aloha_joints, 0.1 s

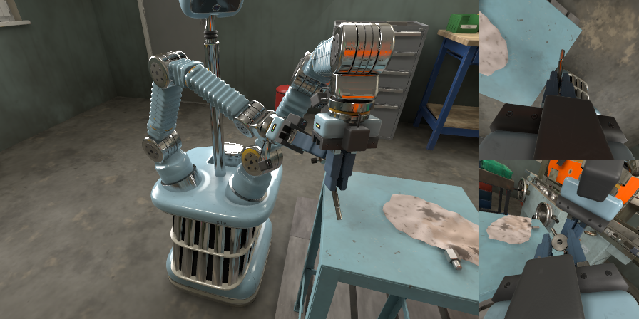R joints -75 38 -9 92 -153 25 116, 373 398 925, 56 83 1, 67 -46 59, 30. L joints 61 4 57 70 -24 98 12, 428 421 898, 13 1 -99, 39 -92 4, 9. Torso joints 254. Camera 848 370 1190, -81 -26 -53, -29 96 -2
[1.062, 0.073, 0.992, 1.214, -0.415, 1.702, 0.207, 0.10, -1.301, 0.661, -0.154, 1.613, -2.662, 0.440, 2.028, 0.32, 0.254]

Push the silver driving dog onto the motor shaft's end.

[1.061, 0.074, 0.992, 1.212, -0.418, 1.704, 0.208, 0.00, -1.310, 0.655, -0.161, 1.614, -2.648, 0.436, 2.019, 0.00, 0.254]
